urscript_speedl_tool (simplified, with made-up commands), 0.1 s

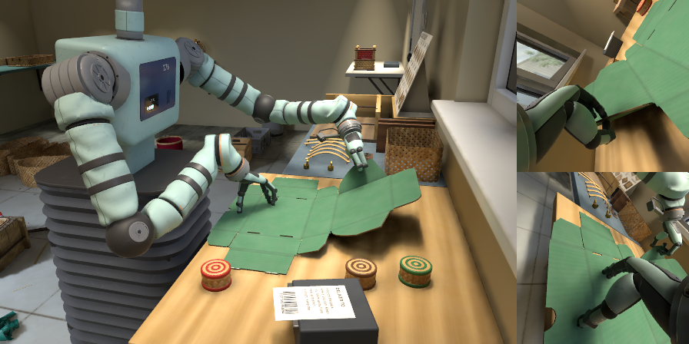R -17 466 991, 3 100 2, 86 -3 50, 81, tips 13 -8 103, 18 86 105, 3 87 105. L 262 394 1014, 29 91 -29, 5 29 96, 0, tips 14 -25 90, 17 -39 87, 5 -37 59. Base. Camera 1279, -1 35 94, 100 2 0

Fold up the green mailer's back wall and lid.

right: speedl(in_tool([0.004, -0.002, -0.002, 0.00, 0.00, 0.00]), a=5)
right: rq_move(46)
right: set_thumb([0.000, 0.000, 0.000])
right: set_index([0.000, 0.000, 0.000])
right: set_middle([0.000, 0.000, 0.000])
left: speedl(in_tool([0.070, -0.013, -0.136, 0.22, -0.43, 0.00]), a=5)
left: rq_move(255)
left: set_thumb([0.000, 0.000, 0.000])
left: set_index([0.000, 0.000, 0.000])
left: set_middle([0.000, 0.000, -0.014])
set_base([0.000, 0.000, 0.00])
